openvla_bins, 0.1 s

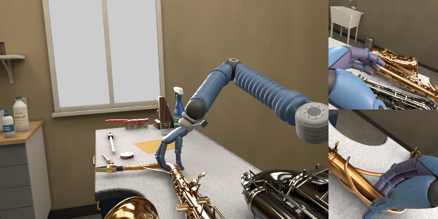R 40 216 1067, 4 100 -7, -98 3 -21, 39, tips 14 15 145, 23 69 143, 6 69 143, -10 78 139. L 526 -40 514, -66 43 62, 64 -11 76, 116, tips 15 27 139, 23 -111 142, 6 -111 142, -11 -111 137. Camera 415, -5 -99 -16

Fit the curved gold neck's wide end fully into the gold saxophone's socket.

128 118 126 128 128 128 127 128 126 128 128 129 128 128 130 128 128 129 128 128 128 128 128 128 128 255 128 128 128 128 128 128 128 128 128 128 128 128
